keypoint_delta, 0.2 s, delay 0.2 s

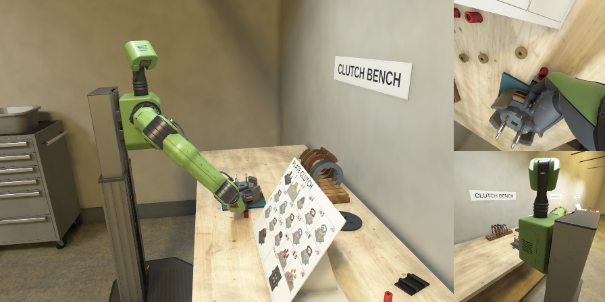R 30 571 1172, 16 -1 99, 9 100 -1, 13, tips 15 33 124, 24 60 125, 6 61 125, -10 40 66. Base. Camera 646, -2 32 95, 100 5 0

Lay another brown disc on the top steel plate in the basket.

R512466491561497481547487487t500500500i500500500m500500500r500500500 B500500500
